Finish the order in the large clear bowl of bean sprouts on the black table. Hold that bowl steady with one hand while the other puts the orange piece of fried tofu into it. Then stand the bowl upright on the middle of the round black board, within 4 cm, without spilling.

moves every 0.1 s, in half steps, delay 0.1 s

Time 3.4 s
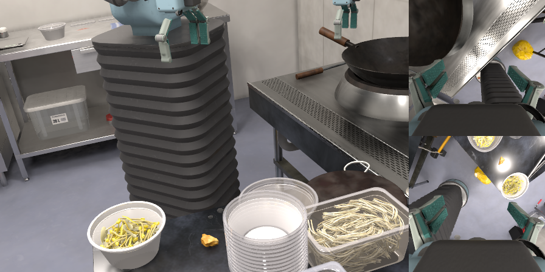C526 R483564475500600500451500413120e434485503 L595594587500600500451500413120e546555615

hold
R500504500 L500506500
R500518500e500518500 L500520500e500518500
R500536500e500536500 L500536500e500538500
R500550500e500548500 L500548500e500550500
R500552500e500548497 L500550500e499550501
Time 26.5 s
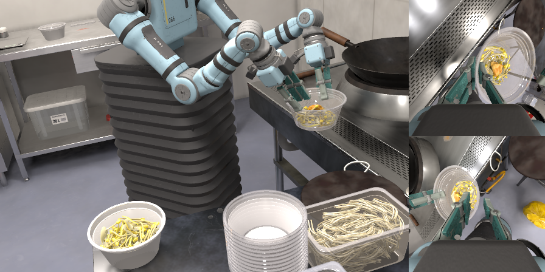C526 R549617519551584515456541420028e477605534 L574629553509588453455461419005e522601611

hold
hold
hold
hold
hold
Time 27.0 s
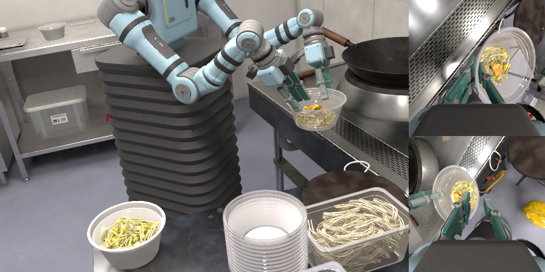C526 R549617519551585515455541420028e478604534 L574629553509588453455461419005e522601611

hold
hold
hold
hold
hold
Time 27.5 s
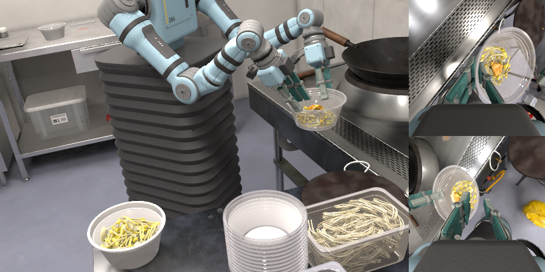C526 R549617519551585515455541420028e478604534 L574629553509588453455461419005e522601611

hold
hold
hold
R508512503
R518528505
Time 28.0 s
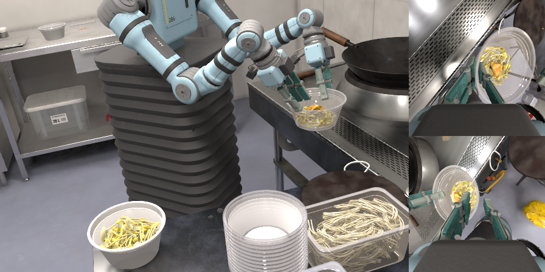C526 R549617519551585515455541420028e478604534 L574629553509588453455461419005e522601611

R523538506
R524542508
R521536507
R515528505
R507514502
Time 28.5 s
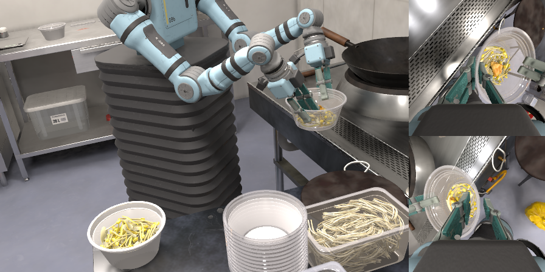C526 R555627521550585515455541420028e479605537 L574629553509588453455461419005e522601611

hold
hold
R500500500499500499480
hold
hold
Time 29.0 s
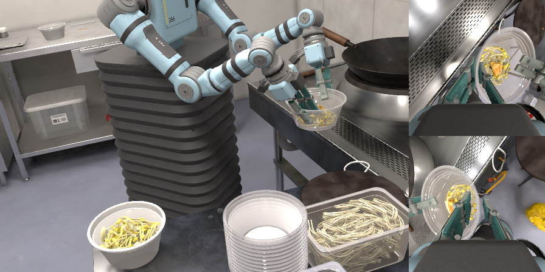C526 R556629521551585515455541420019e478605538 L574629553509588453455461419005e522601611

hold
R500500500500500500497
hold
hold
hold
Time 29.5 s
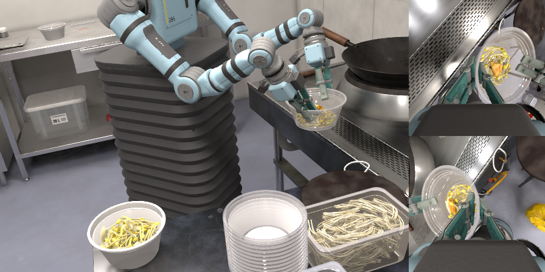C526 R556628521551584515456541420009e478605538 L574629553509588453455461420005e522601611

hold
hold
L500498500499500499522
hold
hold
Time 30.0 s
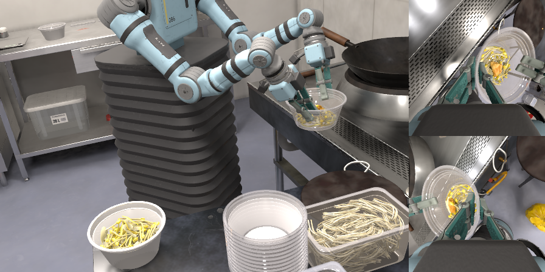C526 R556629521551584515456541420009e478605538 L574629553509588453455461420010e522601611

hold
L499494504
L498468518
R499500499500502500500 L499444537500500500514
R496500487500506500500 L513442557
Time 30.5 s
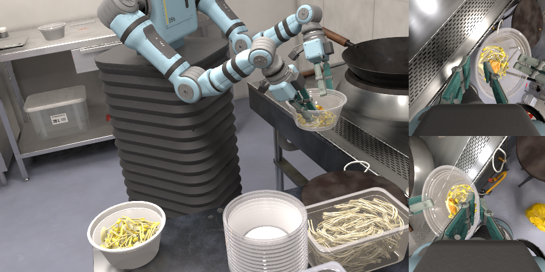C526 R556629521551585515456541420009e478605538 L574624556509587452455461420028e522601612

R495500472500510500500 L527456568501500501520
R493500449500518500500 L531476559
R492502431500526500500 L526490542
R489504413500532500500 L515496522
R486504405500536500500
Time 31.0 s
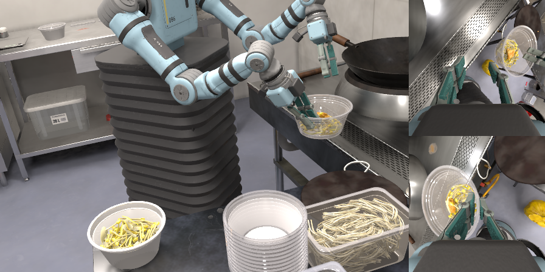C526 R554629508553585506443541428009e476605533 L580616570509587452455461420050e531600621

R486504399500538500500
R488504404499536499500
R488504404497538500500
R491502404497540500500
R493502404497540500500
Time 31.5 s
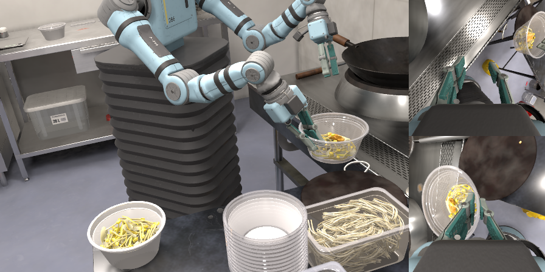C526 R551631479551585487420541455009e474598519 L580616570509588453455461420050e532600622

R493504407499536499500
R493512412499536499500
R496522426497534500500
R498534452497524500500
R498540477497514500500
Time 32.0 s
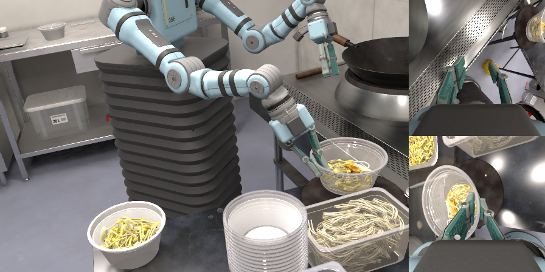C526 R550635459545585473411541479009e477589513 L580616570509588453455461419050e531600622

R499536493497508500500
R500526500
R500512503
hold
hold
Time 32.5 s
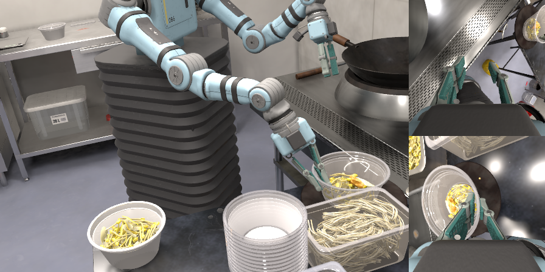C526 R550641457544584470410541483009e479587513 L580616570509588453455461420050e532600622

hold
hold
hold
hold
R501506501500500500519
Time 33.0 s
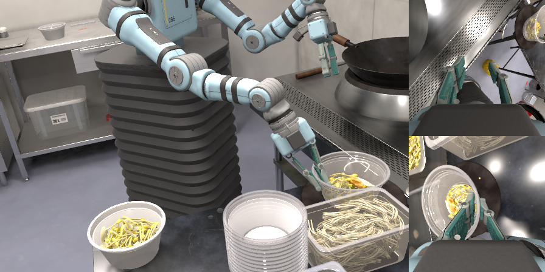C526 R550641458544584470410541483009e479587513 L580616570509588453455461420050e532600622

hold
hold
hold
R499496501
R493480504
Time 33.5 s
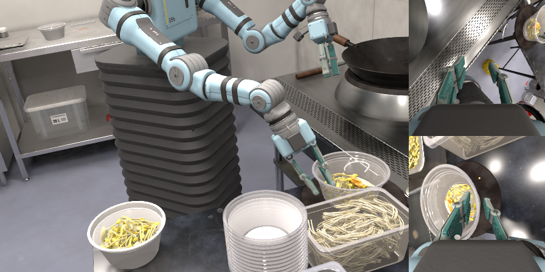C526 R550642458544584470410541483028e479587513 L580616570509588453455461419050e532600622

R484464507
R473444515
R464430526501500501523
R460424530
R461430526501498501529
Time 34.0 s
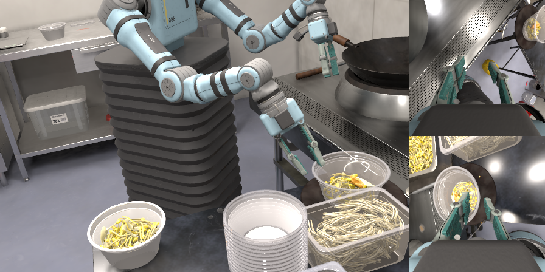C526 R544628462544584469410541483037e473595514 L580616570509588453455461420050e532600622

R468446522
R478466515
R490484510
R497496503
hold
